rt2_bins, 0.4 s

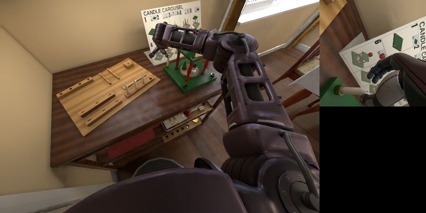R 687 -175 128, 16 -47 -87, 97 22 5, 28, tips 13 19 104, 20 60 105, 6 60 106, -8 34 56, -18 33 50. Base. Camera 120 -17 484, 53 -12 -84, -22 -98 0

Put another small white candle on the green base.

0 94 177 114 211 138 111 165 128 128 128 128 128 128 128 128 128 128 128 128 128 128 128 128 128 128
